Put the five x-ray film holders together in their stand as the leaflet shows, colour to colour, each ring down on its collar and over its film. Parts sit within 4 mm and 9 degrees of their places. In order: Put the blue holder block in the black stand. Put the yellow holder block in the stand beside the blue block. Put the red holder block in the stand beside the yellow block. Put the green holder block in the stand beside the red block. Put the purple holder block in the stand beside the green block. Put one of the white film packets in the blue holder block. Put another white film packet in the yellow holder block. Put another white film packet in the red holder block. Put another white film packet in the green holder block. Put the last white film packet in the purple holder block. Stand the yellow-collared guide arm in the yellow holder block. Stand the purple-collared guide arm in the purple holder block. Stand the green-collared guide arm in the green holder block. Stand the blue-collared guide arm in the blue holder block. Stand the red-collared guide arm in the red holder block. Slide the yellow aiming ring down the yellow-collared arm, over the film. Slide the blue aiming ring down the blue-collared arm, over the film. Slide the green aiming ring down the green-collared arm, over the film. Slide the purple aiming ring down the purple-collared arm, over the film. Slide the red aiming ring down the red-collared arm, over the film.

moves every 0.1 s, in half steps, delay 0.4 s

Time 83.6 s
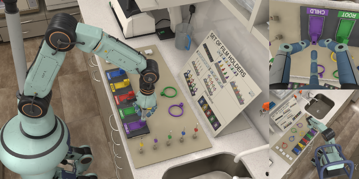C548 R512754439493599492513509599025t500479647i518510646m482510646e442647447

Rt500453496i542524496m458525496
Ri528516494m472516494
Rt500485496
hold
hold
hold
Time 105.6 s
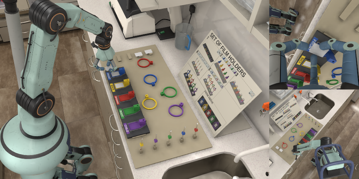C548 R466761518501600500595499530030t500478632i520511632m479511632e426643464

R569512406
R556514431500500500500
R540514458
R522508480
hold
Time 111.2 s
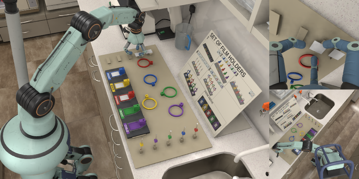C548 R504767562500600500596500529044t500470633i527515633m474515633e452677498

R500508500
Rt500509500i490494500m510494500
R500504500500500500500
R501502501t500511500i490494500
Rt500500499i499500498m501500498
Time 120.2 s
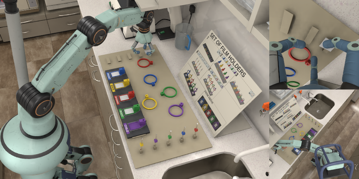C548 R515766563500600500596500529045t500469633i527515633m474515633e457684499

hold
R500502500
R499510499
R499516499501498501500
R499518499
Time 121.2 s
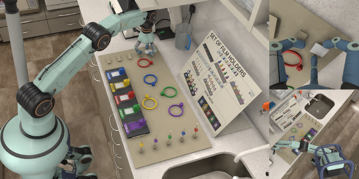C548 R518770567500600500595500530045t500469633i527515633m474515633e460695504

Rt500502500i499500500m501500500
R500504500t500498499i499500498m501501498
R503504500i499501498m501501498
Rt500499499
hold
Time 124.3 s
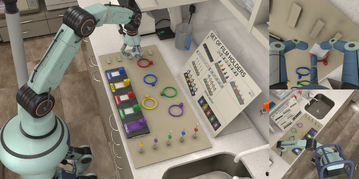C548 R497761550501600501595499530033t500476632i522512632m478512632e446664488

R451488379
R467490376
R481492373
R494494370
R508494370
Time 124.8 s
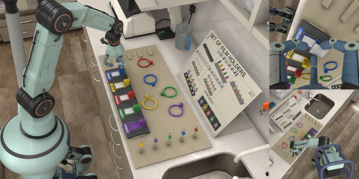C548 R476756522501600502595499530033t500476632i522512632m478512632e430645466

R523496375
R536498377
R547502377
R556506380
R562510385
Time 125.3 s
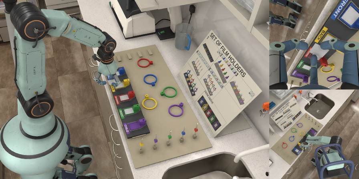C548 R471755491500600502595499530033t500476632i522512632m478512632e415638449

R571516388
R571528397
R567538408
R551542434
R531542463
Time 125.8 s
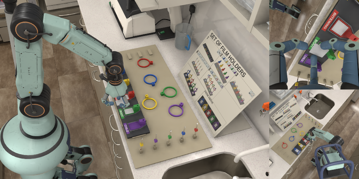C548 R484755455500600502595500530033t500476632i522512632m478512632e417638448

R513526485
hold
hold
hold
hold
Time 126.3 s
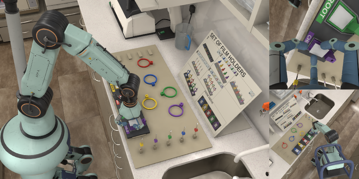C548 R497764436499600501595500530033t500476632i522512632m478512632e435644445

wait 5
R499504501500500497500
R499508501499500496500
R499510501499500496500
R497510500
Rt500499500i500501500m500501500
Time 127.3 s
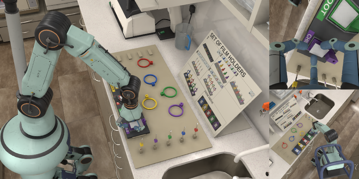C548 R498766435500600500595500530033t500476632i522512632m478512632e436644445

R500504500t500497501i501501501m499502501
Rt500496501i503502501m498502501
Rm497502501
Ri504503501
Rm497502501
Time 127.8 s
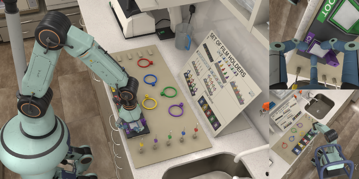C548 R498768435503600500595498530033t500476632i522512632m478512632e436644445

R500498500
R500486500i503502502
R500470500i501500501
R500456500i499499500m501500500
R500450500
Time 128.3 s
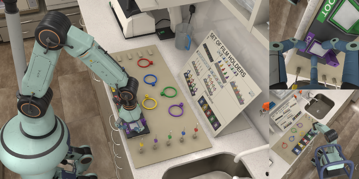C548 R498768435503600500595497530040t500472633i524514632m476514632e436644445

R500456500m501499500
R500464500
R500480500500498500500
hold
R500500500500500500500
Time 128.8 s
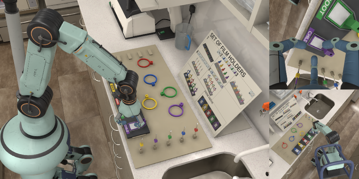C548 R498758435503600499595497530041t500472633i525514633m475515633e430642445

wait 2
Rt500494505i505503505m494503505
Rt500481512i520511514m480512514
Rt500460515i531518515m468518515
Rt500458510i537521509m464521509
Rt500469503
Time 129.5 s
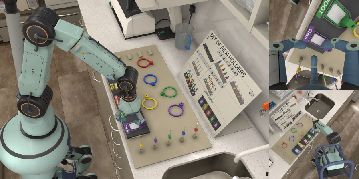C548 R498755435503600499595497531041t500472633i525514633m475514633e427641446

Rt500482498i518510498m483510498
Rt500491498i508505498
Rm495503499
hold
Rt500506500i495497500m505497500
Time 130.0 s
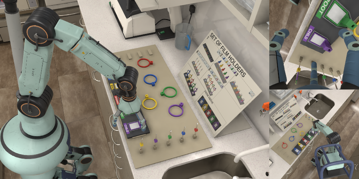C548 R498755435503600499595497531134t500425648i565537648m436537648e427641446

R500496500t500514500i490494500m510494500
R501490499i490494500m510495500
R503486497t500509499i491495499m509495499
R503482494500502500500t500506500i491495500m509495500
R503478489500504500500i490494500m509494500
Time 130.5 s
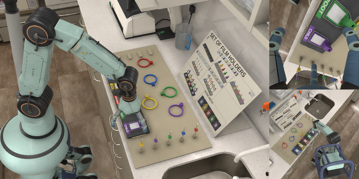C548 R498754435503600499595497531141t500421647i568539647m432539647e427641446

R505476485500504500500t500505500i489494500m510494500
R508474479500506500500t500506500i490494500m510494500
R511472474501506501500t500508500i490494500m510495500
R511472471500508503500t500508500i490494500m510494500
R513472467499508501500t500508500i490494500m510494500
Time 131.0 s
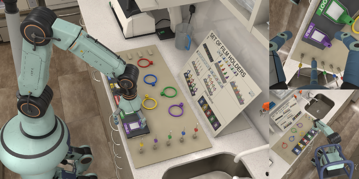C548 R498750433503600500596497529108t500435647i552530647m447530647e425640446

R513472464500508500500t500508500i490494500m510494500
R513474464500510500500t500509500i489494500m511494500
R513476464499510501500t500511500i489494500m511494500
R513478464500510503500t500512500i489494500m511494500
R514482462501510501500t500512500i489494500m511494500
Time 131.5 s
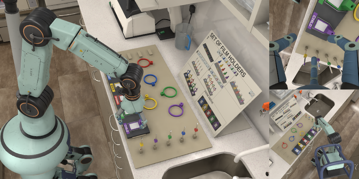C548 R501743426502600500597498523081t500446647i539522647m460523647e425640445

R514484462500510500500t500512500i495497500m510494500
R514492465499510501500t500513500i495497500m505497500
R513498467499508501500t500513500i497498500m504498500
R510506472500506500500t500502499i496498498m504498498
R508512476500506500500t500502499i494496498m506497498
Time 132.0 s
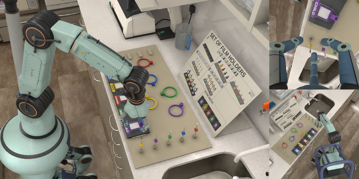C548 R504736416501600500599499514047t500462647i524514647m475514647e428641442

R508518482500506500500t500502499i498499499m502499499
R506522486t500506499i497498499m503498499
R503528489500504500500
R502532490
R502532493t500499501i501501501m498501501
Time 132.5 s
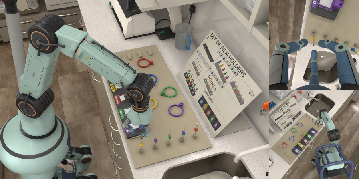C548 R507737408500600500600500507028t500474646i517510646m483510646e433643439

R502530496t500501500i499500500m501500500
R501522499t500500501i503502501m496502501
R501516499i503502501
R500514500
R500514500m498501501
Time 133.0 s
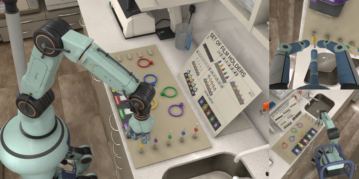C548 R509745405500600500600500504021t500479646i515509645m485509645e437645437

R500508500
hold
hold
R500512500499502501500t500505500i496498500m505497500
R501524501
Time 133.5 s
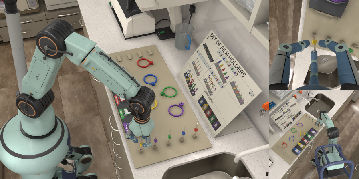C548 R509749404500600500600500504026t500479646i518511646m482510646e439646436

R501528501m505497500
R501522501t500505500i496498500m505497499
R500514500i496498500m505497499
R500506500t500505500i496498500m505497500
Rt500501500i500499500m501500500
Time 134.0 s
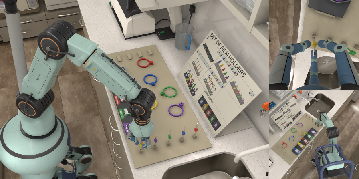C548 R509753405500600500600500503018t500483646i515509646m485508647e440647436

Rt500503498i496497497m504498497
Rt500506497i491494495m508496495
Rt500508495i488493493m510494493
R500496500t500508496m509495495
R500478500i490494494m509495495
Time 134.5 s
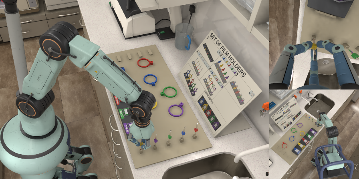C548 R509755405500600500600500503012t500487647i513508647m489506647e442648435

R501456501
R503444506t500505498i493495496m506498497
R508446514
R525462542
R540478572
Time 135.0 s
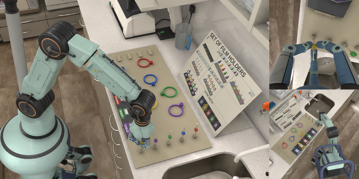C548 R509752405500600500600500503009t500488646i512507646m490505645e441647436

R549490597
R549494612501500499500
R539496619t500506497i492495496m507497497
R529496623t500507497i491494495m508496496
R516496624t500508496i490494494m509495495
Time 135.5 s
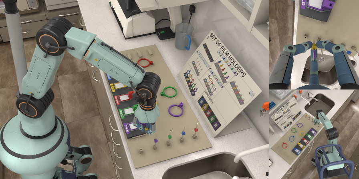C548 R515741416500600499600500503010t500487646i512507646m490506646e438646439

R502496626
R487496624
R471496622m509496495
R457496619
R445494614501500499500
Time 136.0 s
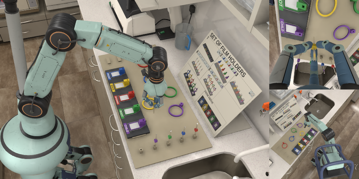C548 R523740446500600499600500503009t500488646i512507646m490506646e442648447

R432496606
R423496599
R417498590503498500500
R418502579
R438510554503500500500
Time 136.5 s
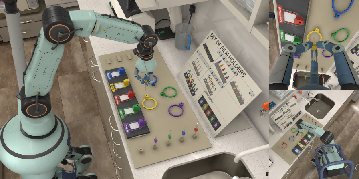C548 R513739481501600499600499503009t500488646i512507646m490506645e437646455

R463520531
R482516513t500506497i492494495m507497496
Rt500505498i493495497m505498498
hold
hold
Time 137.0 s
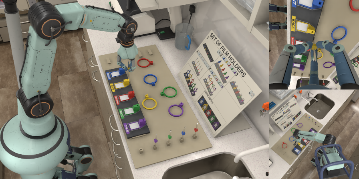C548 R494740501502600500600498503009t500488646i512507646m490506645e428642457

R501502499501502501500
R500506497501504501500
R500510497503504503500
R499512499503504503500i492495495m506497496
R500512500
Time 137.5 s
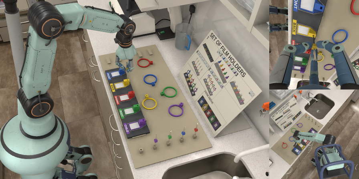C548 R493742502502600501600498503010t500487646i513507646m490506646e427642457

R500510500i492494495
R500510500t500506497m507497497
R500512500
R500512500
R500512500i491494496
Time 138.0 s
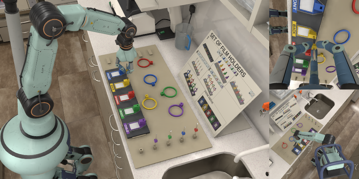C548 R493744502500600503600500500010t500487646i512507646m490506645e428643457

R500512500i491494495m507496496
R500510500t501507497
R500508500501502499500
hold
R500500500500500500500
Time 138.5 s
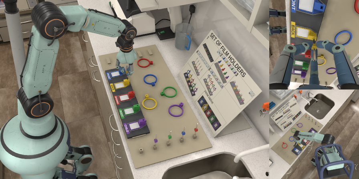C548 R493747502500600503600500500010t500488646i512507646m490506646e430643458

hold
hold
Rt500503498i495497497m504498498
Rt500499500i499500500m501500500
Rt500498500i502501500m498501500
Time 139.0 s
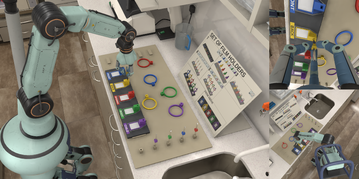C548 R493749502500600503600500500009t500488646i512507646m490506646e430643458

Rt500496500i504502500m496502500
Rt500496500i504502500m496503500
hold
Rt500497500i501501500m497502500
Rm497501500
R500488500t500497500i501501500m497502500
R500468500m497501501
R503440497m498501501
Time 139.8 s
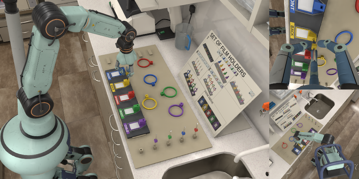C548 R493749502500600503600500500018t500483646i516509646m487508646e430643458

R507414493
R515414481
R528442463
R545474442
R558496424499498501500
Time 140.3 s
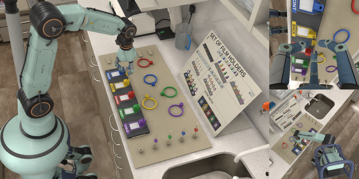C548 R493742502500600503600500500025t500479646i518511646m482510646e428642457

R562508410
R562512399
R558514392497498497500
R554514387
R547514386
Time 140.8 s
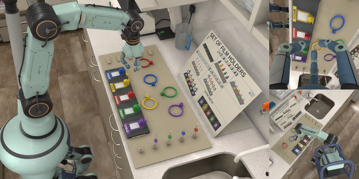C548 R502729490500600503600500500026t500479646i518511646m482510647e427642454

R540512384497498500500
R533512382
R527514379
R520514378496500498500
R515512377496498498500
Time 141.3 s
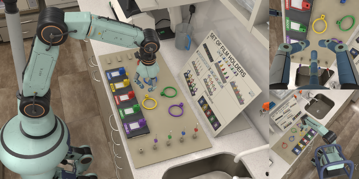C548 R516732463500600503600500502026t500479646i518511646m482510647e435644450

R509514380
R503518388
R500530415
R499544452497500500500
R499552482
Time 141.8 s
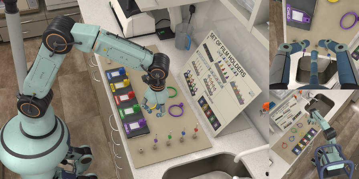C548 R524735428500600501600500503026t500479646i518511646m482510647e442647442

R499552496
R500538500
hold
hold
hold
